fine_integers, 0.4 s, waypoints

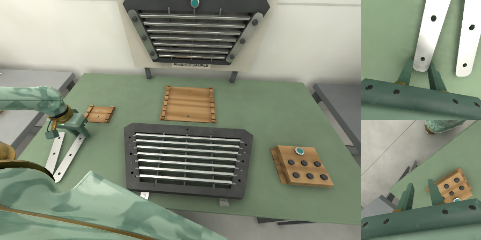R 340 -388 152, 0 0 -100, 10 100 0, 32. L 261 540 14, 0 0 -100, -29 96 0, 33. Base. Head 23 53. Camera 125 30 544, 56 24 -80, 40 -92 0
34013,-38766,15220,1542,31358,-10,3200,26101,53952,1377,4597,-31058,-13,3319,0,0,0,4076,9195

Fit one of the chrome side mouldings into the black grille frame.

34016,-38778,15213,1542,31359,-8,3200,26063,53916,2665,4595,-31075,-18,22,1,1,3,4065,9195
